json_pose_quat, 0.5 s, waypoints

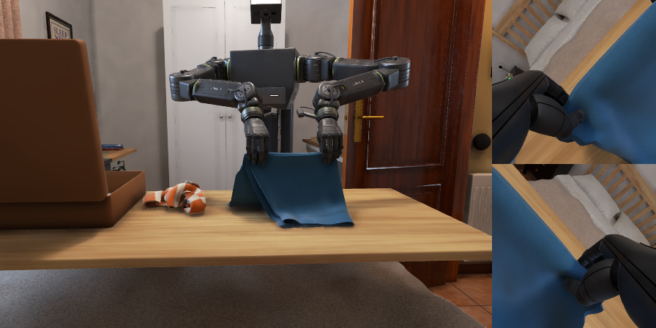R 564 101 957, 0 0 -100, 88 48 0, 2, tips 15 38 101, 14 55 105, 3 52 105, -11 49 103, -24 49 92. L 500 270 957, 0 0 -100, -98 -18 0, 0, tips 18 -41 100, 13 -55 105, 3 -50 105, -10 -47 103, -23 -48 92. Base. Camera 1473 305 1090, -95 -26 -15, -26 96 0
{"right": {"position": [0.564, 0.101, 0.957], "rotation": [0.000, 0.512, 0.859, 0.001], "gripper": 0.002, "thumb": [0.015, 0.038, 0.101], "index": [0.014, 0.055, 0.105], "middle": [0.003, 0.052, 0.105], "ring": [-0.011, 0.049, 0.103], "little": [-0.024, 0.049, 0.092]}, "left": {"position": [0.500, 0.270, 0.957], "rotation": [0.001, -0.769, 0.639, -0.001], "gripper": 0.000, "thumb": [0.018, -0.041, 0.100], "index": [0.013, -0.055, 0.105], "middle": [0.003, -0.050, 0.105], "ring": [-0.010, -0.047, 0.103], "little": [-0.023, -0.048, 0.092]}, "base": [0.000, 0.000, 0.000]}

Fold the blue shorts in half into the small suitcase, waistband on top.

{"right": {"position": [0.567, 0.097, 1.015], "rotation": [0.000, 0.512, 0.859, 0.000], "gripper": 0.000, "thumb": [0.018, 0.064, 0.084], "index": [0.017, 0.032, 0.096], "middle": [0.004, 0.042, 0.101], "ring": [-0.011, 0.047, 0.102], "little": [-0.023, 0.050, 0.092]}, "left": {"position": [0.504, 0.269, 1.015], "rotation": [-0.003, -0.772, 0.636, 0.001], "thumb": [0.019, -0.066, 0.084], "index": [0.017, -0.031, 0.095], "middle": [0.004, -0.040, 0.101]}}
